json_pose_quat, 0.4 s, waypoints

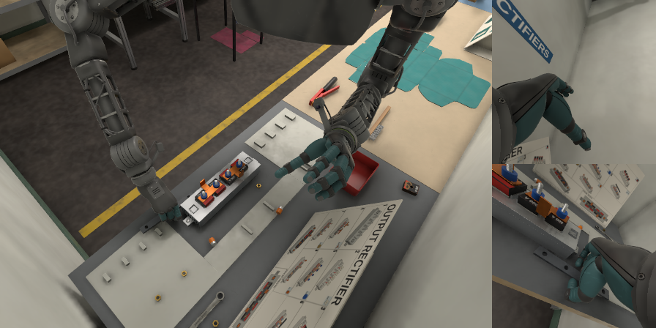R 431 -232 -3, 4 -2 -100, 48 87 1, 17, tips 17 24 106, 17 69 107, 6 44 74, -10 40 66. L 460 93 395, 77 -61 -15, -50 -44 -75, 96, tips 15 12 123, 21 -106 124, 4 -106 125, -13 -107 122. Base. Camera 745 87 805, -56 -16 -81, -30 95 3
{"right": {"position": [0.431, -0.232, -0.003], "rotation": [0.023, 0.250, 0.968, -0.003], "gripper": 0.017, "thumb": [0.017, 0.024, 0.106], "index": [0.017, 0.069, 0.107], "middle": [0.006, 0.044, 0.074], "ring": [-0.010, 0.040, 0.066]}, "left": {"position": [0.460, 0.093, 0.395], "rotation": [0.060, -0.548, 0.525, -0.648], "gripper": 0.096, "thumb": [0.015, 0.012, 0.123], "index": [0.021, -0.106, 0.124], "middle": [0.004, -0.106, 0.125], "ring": [-0.013, -0.107, 0.122]}, "base": [0.000, 0.000, 0.000]}

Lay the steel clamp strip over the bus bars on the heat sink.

{"right": {"position": [0.431, -0.232, -0.005], "gripper": 0.011, "thumb": [0.018, 0.029, 0.106], "index": [0.018, 0.064, 0.107]}}
